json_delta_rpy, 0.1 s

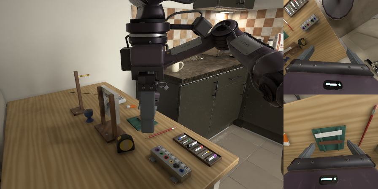R 458 -579 857, 21 14 -97, -54 84 0, 110. L 436 -84 1129, 0 0 -100, 0 100 0, 110. Camera 431 204 1275, 5 -92 -38, -100 -5 -2

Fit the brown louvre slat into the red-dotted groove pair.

{"right": {"position": {"x": 1.8, "y": 0.9, "z": -7.5}}}
